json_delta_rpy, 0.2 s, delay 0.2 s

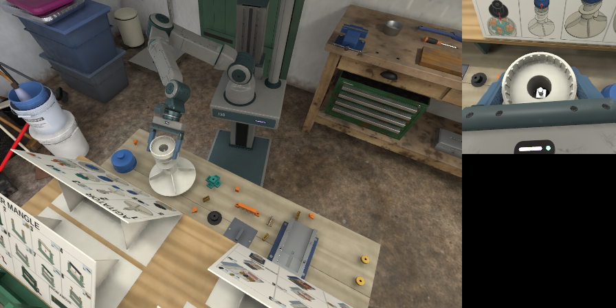R 575 -179 211, 78 -8 -63, -9 -100 1, 90. Camera 1052 182 956, -57 -13 -81, -24 97 2

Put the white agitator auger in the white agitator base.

{"arm": {"position": {"x": 0.6, "y": 0.4, "z": -15.3}, "grip": 0.73}}
